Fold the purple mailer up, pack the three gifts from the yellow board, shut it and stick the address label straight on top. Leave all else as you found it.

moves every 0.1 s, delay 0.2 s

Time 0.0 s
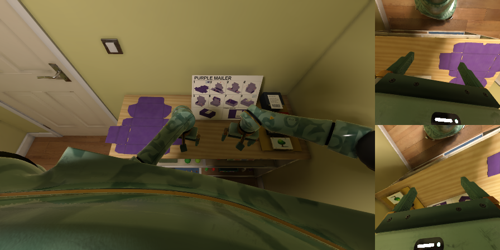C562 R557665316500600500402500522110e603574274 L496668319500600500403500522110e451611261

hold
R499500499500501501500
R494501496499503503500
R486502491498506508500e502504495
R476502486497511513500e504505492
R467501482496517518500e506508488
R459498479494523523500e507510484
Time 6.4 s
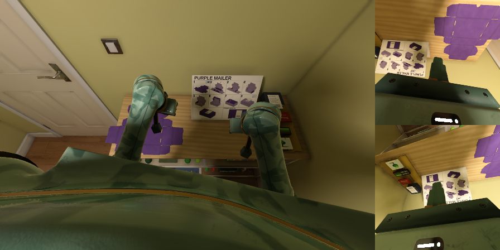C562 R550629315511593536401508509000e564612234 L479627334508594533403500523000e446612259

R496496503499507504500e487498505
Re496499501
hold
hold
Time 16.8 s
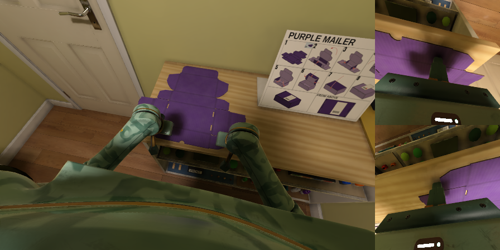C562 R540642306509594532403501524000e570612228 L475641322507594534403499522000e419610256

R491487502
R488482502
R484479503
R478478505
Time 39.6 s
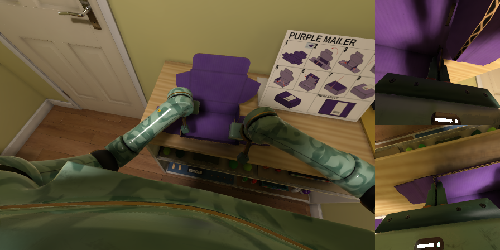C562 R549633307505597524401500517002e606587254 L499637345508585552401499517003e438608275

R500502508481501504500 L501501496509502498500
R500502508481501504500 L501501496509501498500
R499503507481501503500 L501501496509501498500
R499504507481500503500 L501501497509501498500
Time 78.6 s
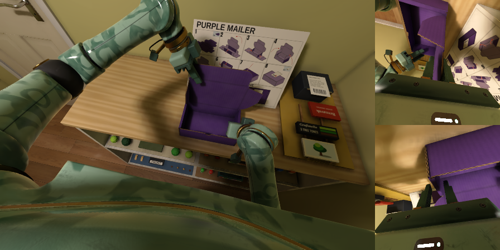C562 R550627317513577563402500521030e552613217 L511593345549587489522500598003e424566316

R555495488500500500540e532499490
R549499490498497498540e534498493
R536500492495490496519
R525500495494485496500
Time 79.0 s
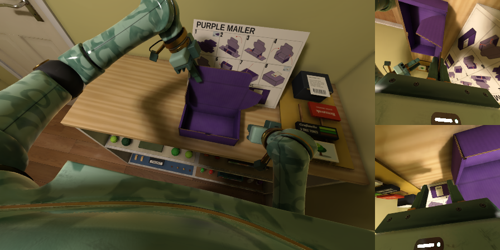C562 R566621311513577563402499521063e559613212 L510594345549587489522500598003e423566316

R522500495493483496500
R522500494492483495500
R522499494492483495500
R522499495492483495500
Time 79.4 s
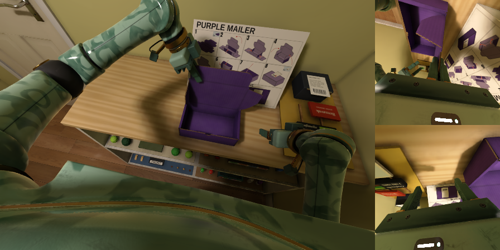C562 R579621308506581558400506502082e574611212 L510593345549587489522500598003e423566316

R521500495493483496500
R521500494493483496500
R521500494492483496500
R522500494492483495500
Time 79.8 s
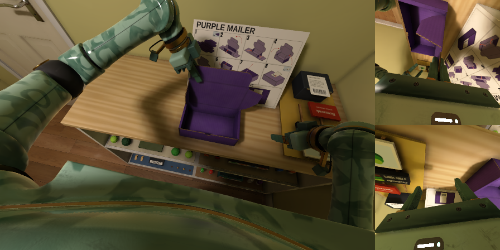C562 R588621306498587549404512476082e588607214 L510594345549587489521500598003e423566316

R522500494493483495500
R521499495493483495500e522486507
R521499495492483495500e520486508
R521500495492483496500e520485508
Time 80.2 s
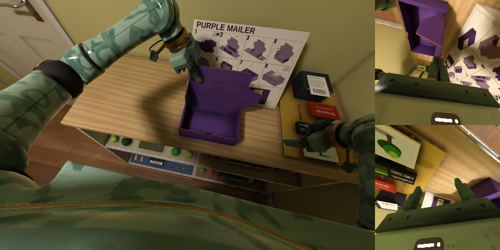C562 R597621303493592538413514452082e601600216 L510594345549587489522500598003e423566316

R522500494492483496500e519485507
R522500494493483495500
R521499494493483495500
R521500494492483495500
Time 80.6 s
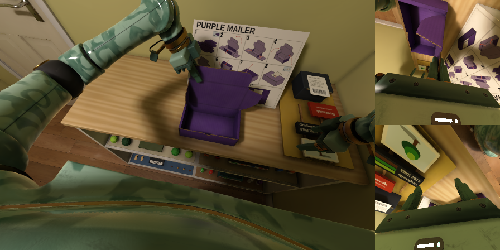C562 R606622301491596526429512430082e609594219 L510594345549587489521500598003e423566316

R521500494492483495500
R521502495493483496500
R520504495493484496500e505495509
R518508495493484495500e501499509
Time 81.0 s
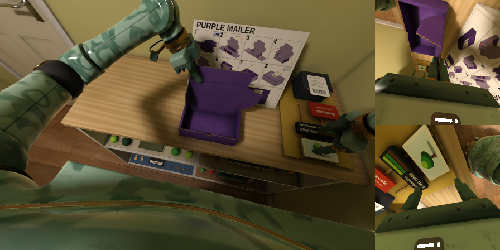C562 R615622299493599512450507414082e615588222 L510594345549587489522500598003e423566316

R514512496493485495500e498502509
R509511498495488496500
R505507499497493498500
R502503499499497499500
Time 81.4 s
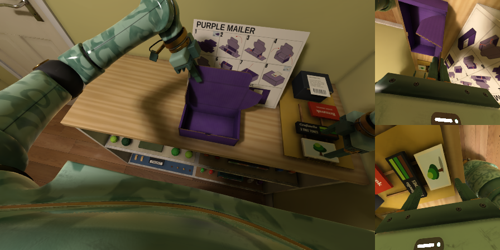C562 R623625297497600501471500404082e616587226 L510593345549587489521500598003e423566316

hold
hold
hold
hold
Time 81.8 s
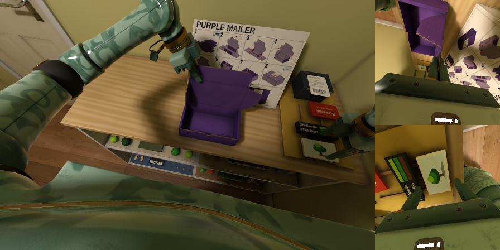C562 R624627296499600498478498402082e616587227 L510593345549587489521500598003e423566316

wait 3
R501512499501500499500
R501523499
R500526499501500499500
R500521500
R500515499
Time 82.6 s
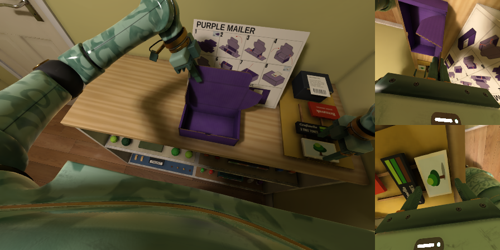C562 R624632296500600499478499403082e613590227 L510593345549587489521500598003e423566316

R501509499
hold
hold
hold
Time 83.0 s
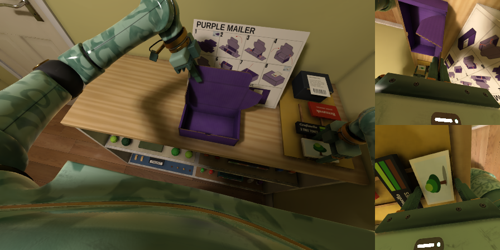C562 R624638296500600500478500402082e610593226 L510593345549587489521500598003e423566316

R500500500500500500460
R500500500500500500460
R499499500500500500460
R499499500500500500490
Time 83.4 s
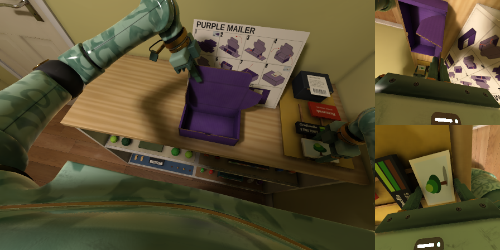C562 R624639296501600500478500402074e610593226 L510593345549587489521500598003e423566316

R500499500500500500490
R500500499500500500490
R500500499e497502500
hold
hold
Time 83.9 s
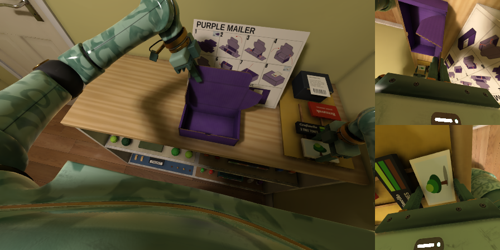C562 R624639296501600499478500402074e610593226 L510593345549587489521500598003e423566316

hold
hold
R500493500
R499484500
R492470500
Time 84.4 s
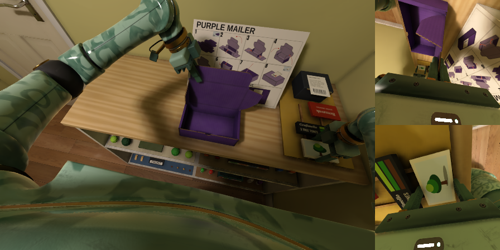C562 R624639296501600500478500402074e609594226 L510593345549587489521500598003e423566316

R481462500
R466470503e512487505
R454483507e504494511
R448491509e499499516
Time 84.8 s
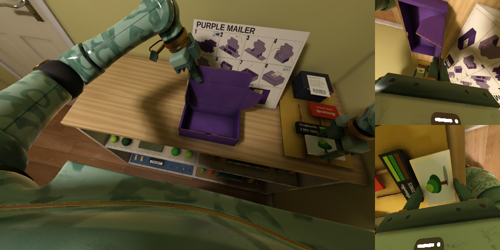C562 R621628296501600500478500403074e614589226 L510593345549587489522500598003e423566316

R447493510e501495519
R446494510e501493523
R447494510
R446495509
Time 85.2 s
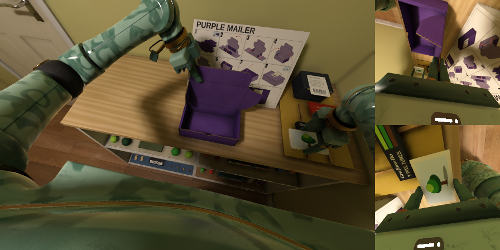C562 R601623300501600499478500403074e615587232 L510593345549587489522500598003e423566316

R445495510
R446496512501499501500e487497534
R447497513e482499536
R447498514e475502535
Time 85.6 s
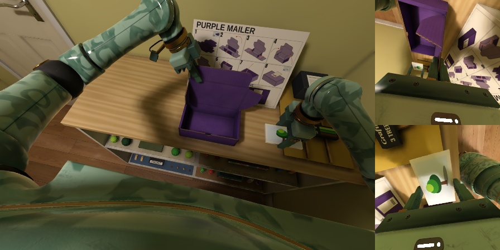C562 R579621304501600499478500403074e613586244 L511594345549587489521500598003e423566316

R447499515500500501500e473499536
R447499516e472495537
R448499516e469497534
R449499515e464500529
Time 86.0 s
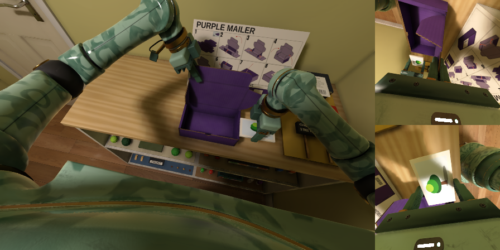C562 R557621310501600500478500402074e604585259 L511594345549587489522500598003e423566316

R449500515e459501526
R450506515e456505519
R456515514e456510511
R469530512
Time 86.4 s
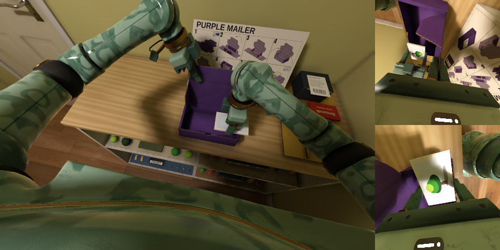C562 R536621317501600499478500402074e589584273 L511594345549587489522500598003e423566316

R485541508
R495531504
R500512501
hold
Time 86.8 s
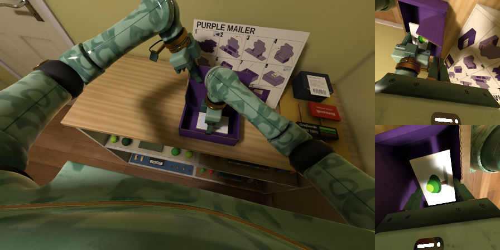C562 R523632322501600499478499402074e574590274 L511593345549587489521500598003e424566316

hold
R500500499
hold
R500505499
R500513500
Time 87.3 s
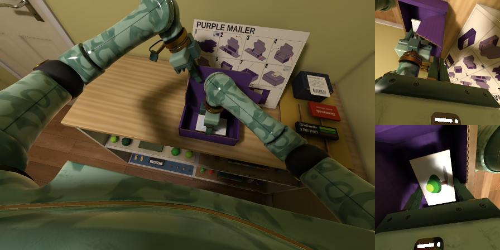C562 R522635323500600500478500402074e573591272 L510594345549587489521500598003e423566316

R500517500
R500513500
R500508499
R500504499
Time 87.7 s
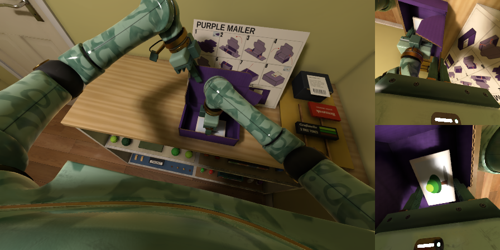C562 R522640323500600500478500402074e572593271 L510594345549587489521500598003e423566316

R500502500
hold
R500500499500500500510
R500499499500500500508
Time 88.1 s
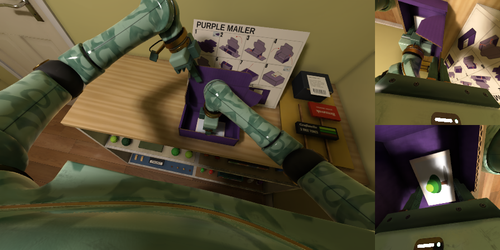C562 R522642323500600500478500402074e572593270 L510594345549587489521500598003e423566316

hold
hold
R501487499
R502466498
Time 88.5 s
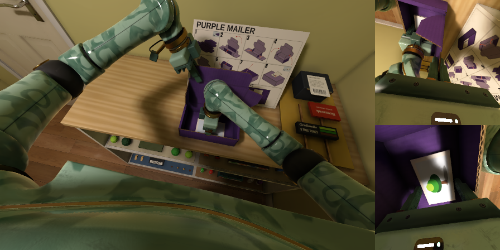C562 R522642322500600500478500402082e572593270 L510594345549587489522500598003e423566316

R507452496
R516451493
R530464489e534484503
R543482486e541492489
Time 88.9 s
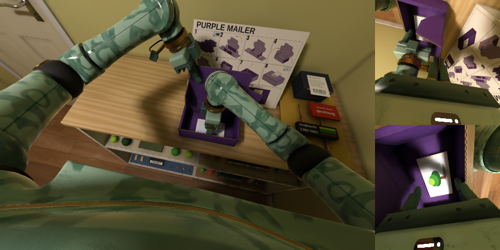C562 R524631322500600501478501402082e575590273 L510594345549587489522500598003e424566316

R552494484499500500482e544497478
R555499482e543498472
R554500482e540498469
R554500482e538497467
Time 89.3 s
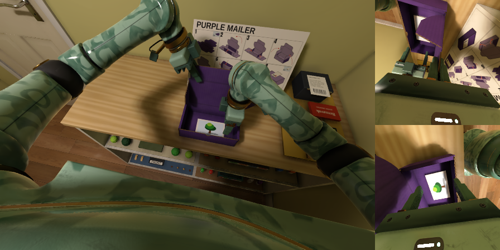C562 R540621316500600501478501402065e591586270 L510593345549587489522500598003e423566316

R555500483e535495465
R555500485e531494465
R556500491e526493468
R556500498e520493474
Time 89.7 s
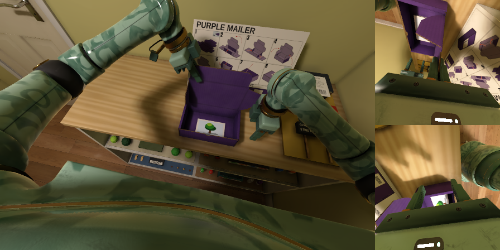C562 R562621309500600500478500402064e607585256 L510593345549587489521500598003e423566316

R555500506499499500500e514494482
R556500510e510494488
R555499511e507495493
R555499512
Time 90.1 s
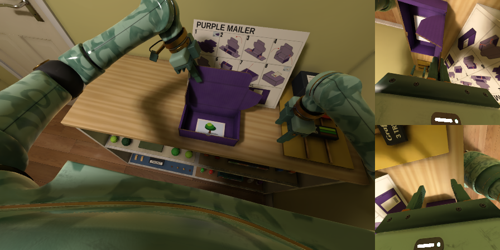C562 R585621308499600500479500402064e616582245 L510594345549587489522500598003e423566316

R554499512
R554499512
R551504510
R544513507
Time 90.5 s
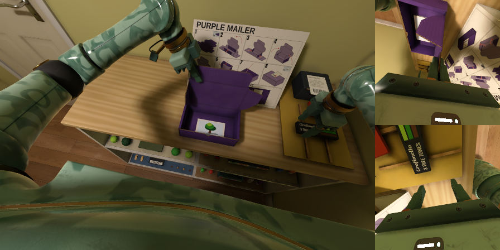C562 R608621313499600499479499402064e618580243 L510594345549587489522500598003e423566316

R532515504e494506504
R519510502
R508505501
hold
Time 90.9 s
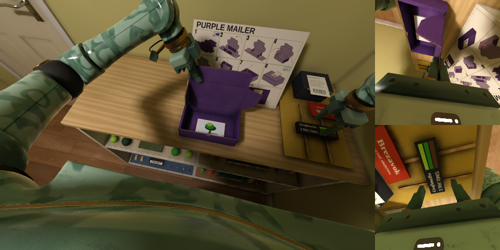C562 R626625315499600499479499402064e617580245 L510593345549587489522500598003e423566316

hold
hold
R484502504500501497500
R470505508499502495500
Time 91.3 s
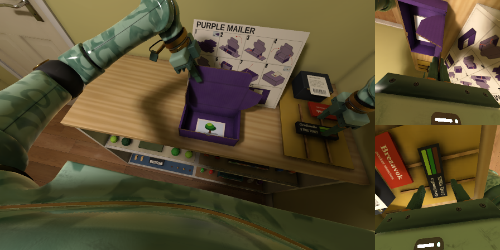C562 R629626316499600499479499402064e617580245 L510593345549587489522500598003e423566316

R463507510499503494500
R466508510499503494500
R479513506
R493517502
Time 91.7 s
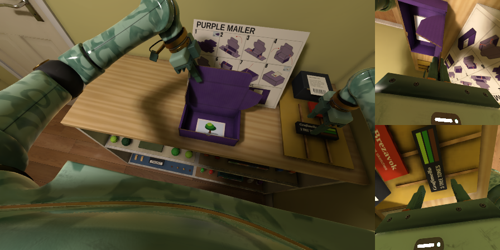C562 R619628319505600498477500403064e614582248 L511593345549587489521500598003e423566316

R501520499
R502518499
R501514499
R501509499
